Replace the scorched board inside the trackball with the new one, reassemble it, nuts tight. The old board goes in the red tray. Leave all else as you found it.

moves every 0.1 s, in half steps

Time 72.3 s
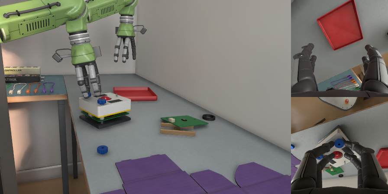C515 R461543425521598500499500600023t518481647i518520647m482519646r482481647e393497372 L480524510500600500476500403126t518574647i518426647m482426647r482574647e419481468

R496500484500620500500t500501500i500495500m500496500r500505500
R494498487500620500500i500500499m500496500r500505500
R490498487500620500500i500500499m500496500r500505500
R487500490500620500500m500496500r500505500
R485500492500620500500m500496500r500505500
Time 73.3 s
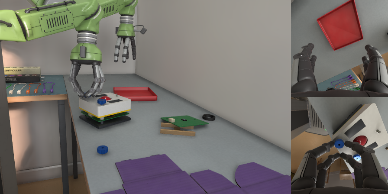C515 R457544421501598479600500502024t518480647i518521646m482508647r482494647e402495381 L480524510500600500476500403126t518574647i518426647m482426647r482574647e419481468

Rt500505499i500495499m500495498r500504498
Rt500509497i500489497m500490495r500510495
R500500498500494500500t500512495i500485495m500486492r500515492
R504500499500454500500r500514493
R508500501500410500500t500512496i500486495m500486493r500515493
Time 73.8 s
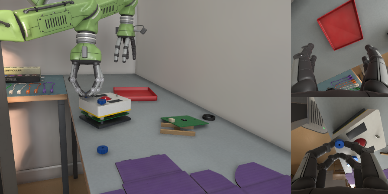C515 R458544421505598479597500524019t519483646i518518646m482506646r482495646e401496381 L480524510500600500476500403126t518574647i518426647m482426647r482574647e419481468

R510500503502386500500
R511500507502380500500
R509502509500380500500
R506502511500380500500
R502500514500380500500
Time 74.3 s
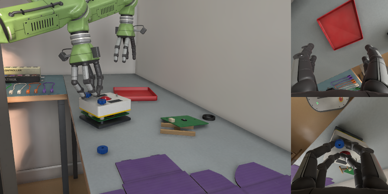C515 R461544424520598495523500597019t519483647i518518646m482506646r482495646e395497374 L480524510500600500476500403126t518574647i518426647m482426647r482574647e419481468

R500500514502380500500
R496500513502380500500
R492500513500380498500
R489502511500380498500
R487502510500380500500
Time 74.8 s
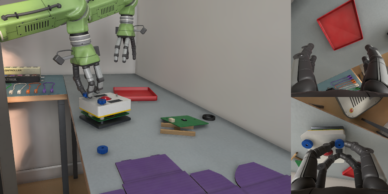C515 R459544428513598516423500564019t519483647i518518646m482506646r482495646e392497370 L480524510500600500476500403126t518574647i518426647m482426647r482574647e419481468

R485500508500380500500
R482502504500378500500
R482502500500378502500
R484500498500380502500
R483500494500380500500
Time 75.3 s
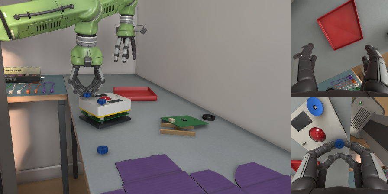C515 R455544429491598519408499460019t519483647i518518646m482506646r482495646e397494374 L480524510500600500476500403126t518574647i518426647m482426647r482574647e419481468

R485500490500378500500
R486502488500378500500
R488500487500380500500
R492500485500380500500
R496500482500378500500
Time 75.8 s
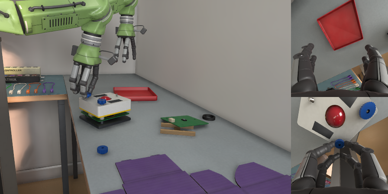C515 R453544425479598501494499400019t519483647i518518646m482506646r482495646e403489379 L480524510500600500476500403126t518574647i518426647m482426647r482574647e419481468

R498500484500378500500
R502500484500378500500t500509497i500489497m500489495r500512495
R504498485500378500500t500503499i500496499m500496498r500505498
R506498487500390500500t500499500i500500499m500501500r500499500
R501498496500468502500t500499500i500501500m500501500
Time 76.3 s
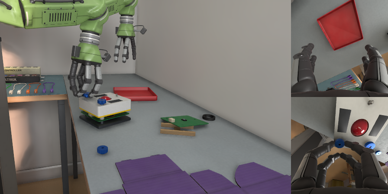C515 R454543421488598482582499443022t519482647i518520646m482508647r482494647e404483381 L480524510500600500476500403126t518574647i518426647m482426647r482574647e419481468

R495498505500560500500t500498500i500501500m500501500r500498500
R491498511500610500500t500498500i500502500m500502500r500498500
R491500511500620500500t500495500i500505500m500506500r500494500
R496500513500622500500t500495500i500506500m500513500r500487500
R498498512500620500500t500498499i500504500r500487500
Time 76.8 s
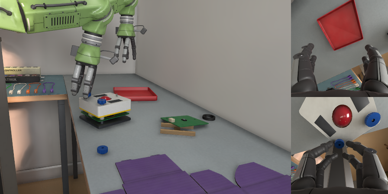C515 R453544425479598500497499400033t519476647i518525646m482517647r482485647e404487380 L480524510500600500476500403126t518574647i518426647m482426647r482574647e419481468

R500498512500620500500t500501499i500501500
R502500512500620498500i500498500e477518479 Le500502500
R506500511500622500500i500496500r500498500e473518479
R509498509500622500500 Le500496500
R511498505500622500500
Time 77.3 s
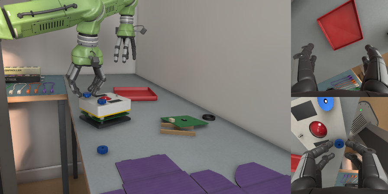C515 R455543429491598519409499458029t519477646i518522646m482522647r482478647e399493375 L480524510500600500476500403126t518574647i518426647m482426647r482574647e419482468

R512498502500620500500
R512500498500620500500
R512500496500620500500t500501500i500499500m500498500r500502500
R511500493500622500500t500504500i500496500m500495500r500505500
R509500491500622500500
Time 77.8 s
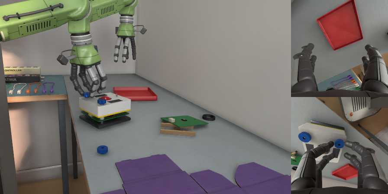C515 R459543428512598517422499562024t519480646i518520646m482519647r482481647e393497371 L480524510500600500476500403126t518574647i518426647m482426647r482574647e418481468

R509500489500622498500t500504500i500496500m500495500r500505500
R506498487500622498500t500499500i500496500m500495500r500505500
R502498486500620500500i500501500m500495500r500505500
R500498486500620500500i500501500m500495500r500505500
R496500484500620500500m500495500r500505500
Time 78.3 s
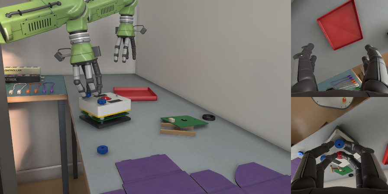C515 R461543424521598496521500598024t519479646i518520647m482512647r482488647e394498373 L480524510500600500476500403126t518574647i518426647m482426647r482574647e418481468

R494500485500620500500m500495500r500505500
R490500487500622500500m500495500r500505500
R487500490500620500500m500495500r500505500
R485498492500620500500t500503499i500494498m500496498r500504498
R487498494500610500500t500507498i500488496m500491495r500509495
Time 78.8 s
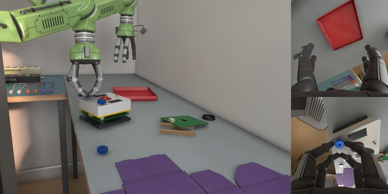C515 R458543421506598480597500526022t519481646i518519646m482506646r482493646e400497380 L480524510500600500476500403126t518574647i518426647m482426647r482574647e418481468

R496500497500532500500t500511497i500483494m500486492r500514492
R504502499500440500500
R508500503500390500500i500486495m500487494
R509500507500378500500r500513494
R507502509500378500500
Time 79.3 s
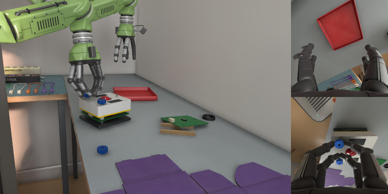C515 R460543423516598487562500578019t519482646i518517646m482506646r482494645e398497377 L480524510500600500476500403126t518574647i518426647m482426647r482574647e418481468

R505502509502378500500
R504502512502378500500
R500500512502378498500
R496500513500380498500
R494502513500380500500
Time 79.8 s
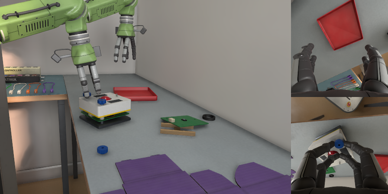C515 R460543427519598509458500591019t519482646i518517646m482505646r482494646e392498371 L480524510500600500476500403126t518574647i518426647m482426647r482574647e419481468

R491502511500380500500
R487500510502378500500
R485500506502378500500
R484502504500380500500
R484502502500380500500
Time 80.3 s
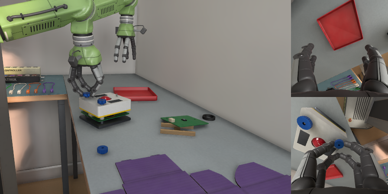C515 R457544429500598521400500503019t519482646i518517646m482505646r482494646e394496372 L480524510500600500476500403126t518574647i518426647m482426647r482574647e419481468

R484500498500378500500
R485500494500378500500
R487500492500380500500
R487500490502378500500
R488500487500378500500
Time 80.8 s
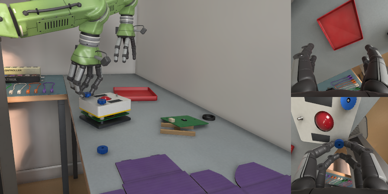C515 R453543427482598510453500412019t519482646i518517646m482505646r482494646e401492376 L480524510500600500476500403126t518574647i518426647m482426647r482574647e418481468

R492500487500380500500
R496500484500378502500
R498500484500378500500
R502500486500378500500
R504502487500378500500
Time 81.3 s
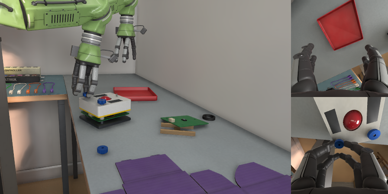C515 R453543423483598488558500418019t519482646i518517646m482505646r482494646e405484381 L480524510500600500476500403126t518574647i518426647m482426647r482574647e419481468

R507500489500384500500
R503494492500424500500e494480501
R499490496500470500500e498480500 Le500498500
R498492498
Rt499508497i501489496m500489495r500511495
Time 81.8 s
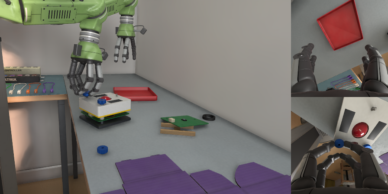C515 R454542421490598481588500452019t519482646i518517646m482505646r482494646e403480381 L480525510500600500476500403126t518574647i518426647m482426647r482574647e418481468

R498496500t499504498i501493498m500494497r500506497
Rt500503499i501495499m500495498r500505498
hold
hold
R498478498
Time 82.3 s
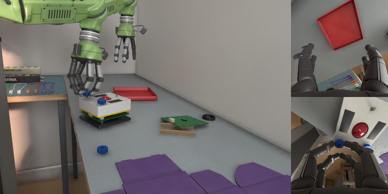C515 R454542421490598481588500452021t519482646i518518647m482506646r482494646e403480381 L480524510500600500476500403126t518574647i518426647m482426647r482574647e418481468

R499460494500506500500
R507462477500542500500
R513476458500580500500t500505498i500492497m500493497r500508497
R520488449500600500500t500504499i500493498m500494498r500506498
R523496447500606500500t500505498i500492497m500493497r500507497
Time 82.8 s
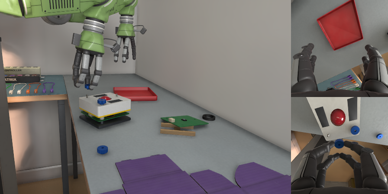C515 R458535413482598490546500411020t519481646i518518646m482506646r482494646e404478378 L480524510500600500476500403126t518574647i518426647m482426647r482574647e418481468

R525500446500608500500t500506498i500490497m500491496r500509496
R528500448498608500500t500508497i500489496m500490495r500510495
R530498450498608500500t500509497i500488496m500488495r500512495
R532498449500608500500i500486495m500487494r500513494
R533500447500608500500t500510497m500486494r500514494
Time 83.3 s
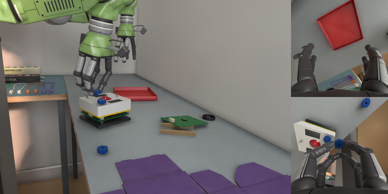C515 R466535400481598511450500413019t519482646i518517646m482506646r482494646e405484373 L480524510500600500476500403126t518574647i518426647m482426647r482574647e418481468

R537502447498608500500
R539506445498608498500
R537518445498604498500
R530546454500584500500
R522570467500560500500
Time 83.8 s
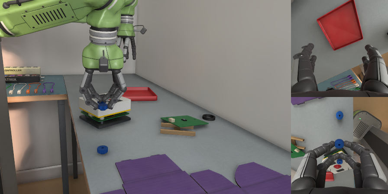C515 R476542387496598521401499483019t519482646i518518646m482505646r482494646e403492369 L480524510500600500476500403126t518574647i518426647m482426647r482574647e418481468

R510584483498532498500
R501586494498512498500
R498572500
R496554501
R498534500
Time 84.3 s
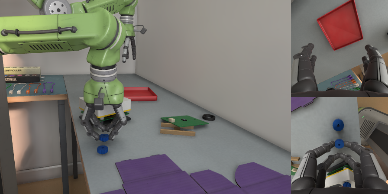C515 R478560386498598521400499493019t519482646i518518646m482505646r482494646e402496368 L480524510500600500476500403126t518574647i518426647m482426647r482574647e418481468

R498518500t500507497i500489496m500490495r500510495
R498508500t500502499i500496499m500496498r500504498
Rt500499500i500501500m500501500r500499500
Rt500499500m500501500r500499500
Rt500499500i500502500m500502500r500498500
Rt500498500i500503500m500502500r500498500
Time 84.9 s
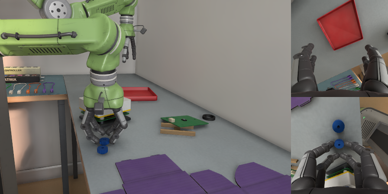C515 R478562386498598520400500493023t519480646i518519646m482508646r482492647e402496368 L480524510500600500476500403126t518574647i518426647m482426647r482574647e418481468

Rt500494500i500506500m500507500r500493500
Rt500491500i500510500m500515500r500485500
Rt500491500i500510500m500514500r500486500
Rt500496500i500508500
Rt500501500
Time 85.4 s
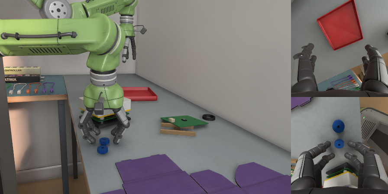C515 R478562386498598520400500493043t519470646i518530646m482522646r482478646e402496368 L480524510500600500476500403126t518574647i518426647m482426647r482574647e418481468

Rt500504500
R498498498t500502500i500501500
R498480500t500504500i500496500
R498456500
R498434502500506500500i500496500
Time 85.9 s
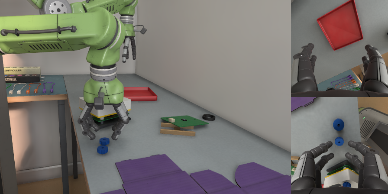C515 R478558386499598520400500493037t519475646i518529646m482524646r482476647e401496368 L480524510500600500476500403126t518574647i518426647m482426647r482574647e418481468

R499420504500518500500i500496500
R500416512500546500500t500502500i500498500m500497500r500503500
R503424520500576500500i500498500
R503444524500596502500t500505500i500494500m500495500r500505500
R503466524502604502500i500491500m500495500r500505500
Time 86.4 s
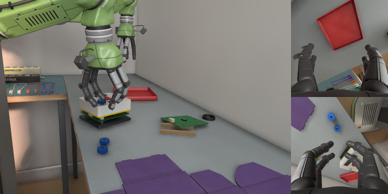C515 R479538390509598518410500543030t519479646i518524646m482521646r482479647e399495369 L480524510500600500476500403126t518574647i518426647m482426647r482574647e418481468

R503482522502606500500t500505500i500496500
R499490520500606500500i500496500
R496496519500606500500t500502499i500497499m500496499r500504499
R496498519500608500500t500505498i500491497m500491497r500509497
R492498517502608500500t499500500i500500501m500499500r500501500
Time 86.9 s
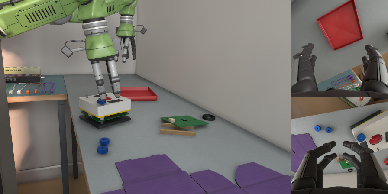C515 R479536395520598503485500599015t519485645i518516645m482514645r482486645e396496370 L480524510500600500476500403126t518574647i518426647m482426647r482574647e418481468

R490498517502606500500t500502500i500497500m500497499r500503499
R488500518500606500500t500498502i500502502m500505502r500495502
R484500518500608500500t500498501r500496501
R482498520500608500500
R481498523500606500500i500501500
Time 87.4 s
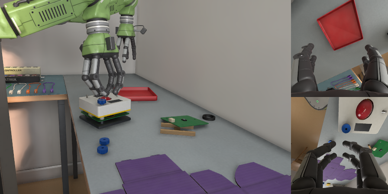C515 R476536399514598484574500567016t518484647i518516647m482516647r482484646e401496374 L480524510500600500476500403126t518574647i518426647m482426647r482574647e418481468

R479500523500606500500
R479500525500604500500
R481498523502588500500
R484498518502566500500
R491498509500536500500
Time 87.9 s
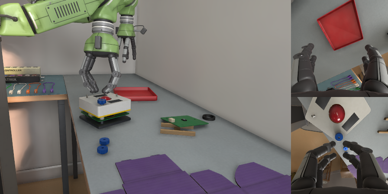C515 R471536405498598479599500490017t518483647i518516647m482517647r482483646e408494380 L480524510500600500476500403126t518574647i518426647m482426647r482574647e418481468

R496498502500512500500e502486502 Le500502500
hold
hold
hold
R500508498500494500500
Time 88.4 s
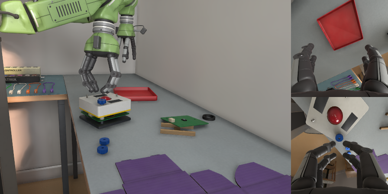C515 R471536406497598479599500484017t518483647i518516647m482517647r482483646e409492380 L480524510500600500476500403126t518574647i518426647m482426647r482574647e418481468

R500516498500490500500
R500520498502488500500
R498518498502488498500t500503500i500497500m500497500r500502500
R498516498500492498500t500505500i500495500m500495500r500504500
R498514498500496500500t500505500i500495500m500494500r500504500
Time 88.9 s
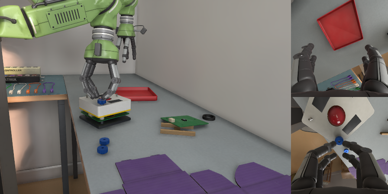C515 R471541406499598479600500493012t518486647i518514647m482514647r482485646e407494379 L480524510500600500476500403126t518574647i518426647m482426647r482574647e418481468

R498514496t500505500i500495500m500494500r500505500
R496514497t500505500i500499500m500494500r500505500
R494520497m500494500r500505500
R493526495t500506500m500495500r500505500
R493530495i500499500r500505500
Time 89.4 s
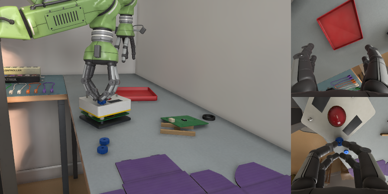C515 R471541406500598481600499494009t518489647i518514647m482506647r482492647e407494379 L479524510500600500476500403126t518574647i518426647m482426647r482574647e418481468

R493534493t501506500i500499500
R495536493496494502500i500499500
R499536494494486503500t501515492i500478490m500477487r500521488
R501536494494476503500t501527483i500459475m500460470r500539471
R501534494494466503500t501536473i500448459m500451453r500548455
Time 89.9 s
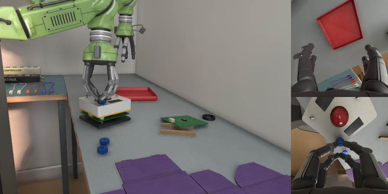C515 R471542406502598482600498503008t518491646i518516646m482504647r482495646e406495378 L479524510500600500476500403126t518574647i518426647m482426647r482574647e418481468

R501534496494454503500r500547456
R504534498492446503500r500546457
R504534498492436503500
R506534499494428503500
R504534501494422501500
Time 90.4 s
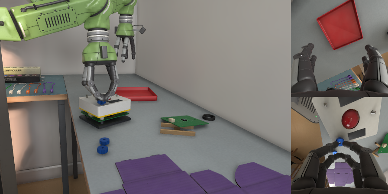C515 R473542406511598485586498551008t518491645i518515646m482504646r482495645e402496376 L479524510500600500476500403126t518574647i518426647m482426647r482574647e419481468

R504534501494422501500
R502534502494448501500
R498534498
hold
hold
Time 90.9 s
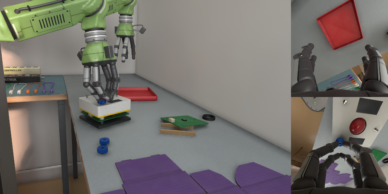C515 R474542407517598489561498579008t518491645i518515646m482504646r482495645e400496375 L479524510500600500476500403126t518574647i518426647m482426647r482574647e419481468

R500528502496452501500t501533479i500454468m500457463r500542466
R503522508496404501500t501528484i500460476m500462472r500536474
R502518512496384499500t500524487i500465481m500467477r500531479
R500516514496382499500t500521490i500469485m500470481r500528483
R496516515498382498500t500520491i500472486m500473483r500525485
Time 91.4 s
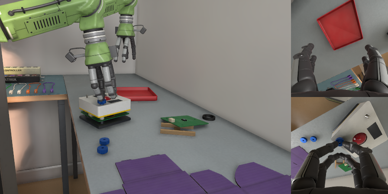C515 R475542410520598503490499599008t518490646i518515646m482504646r482495646e397496372 L479524510500600500476500403126t518574647i518426647m482426647r482574647e419481468

R494516513500382498500t500518492i500474488m500475485r500524487
R492516513500382498500i500475489m500476486r500522487
R489516511500382500500t500517493i500476490m500477487r500521488
R487516510500382500500t500516493i500477490m500478487
R485516506502382500500i500478490m500478488r500521489
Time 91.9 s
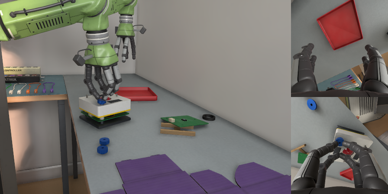C515 R473541413508598518408500539008t518491646i518515646m482504647r482494646e399495372 L479524510500600500476500403126t518574647i518426647m482426647r482574647e418481468

R482518502502382500500t500515493m500479488r500520489
R482518500502382500500
R481518496500382502500i500478491
R483516492500382502500
R485516490502380502500m500479489r500519490
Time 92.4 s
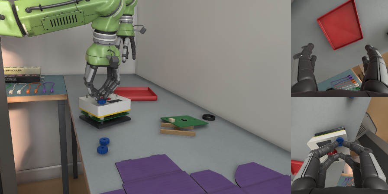C515 R469541413488598515421500438008t518491646i518515646m482504647r482494646e406491375 L479524510500600500476500403126t518574647i518426647m482426647r482574647e418481468

R486516486502380502500i500478491
R488516483502382504500
R492516483501382504500
R495518480500382502500
R499516480500380502500t501514494i500479492m500480489
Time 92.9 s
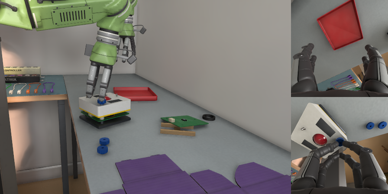C515 R467541410481598496516500401008t518491646i518515646m482504647r482494646e410485378 L479524510500600500476500403126t518574647i518426647m482426647r482574647e418481468

R502516482501380504500t501508496i500485494m500488492r500511493
R504514483499398504500t501496499i500497498m500505498r500496498
R499516492499478504500t501488501i500506501m500516500r500485501
R492518503498566502500t500487501i500508501m500516501r500485501
R491516509500612502500t501486502i500510502
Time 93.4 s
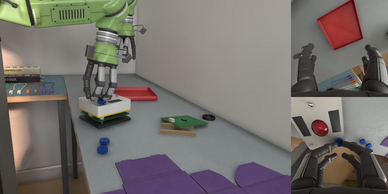C515 R468542408484598489554500416010t518488644i518514644m482516646r482483646e410483379 L479524510500600500476500403126t518574647i518426647m482426647r482574647e419481468

R491514511501620504500t501485503i500512503
R494512513499620504500t501484505i500505501
R498510514498622502500t501482506i500500501m500501500
R502510516498624502500t501481507i500498500
R506508513500622502500t501490503
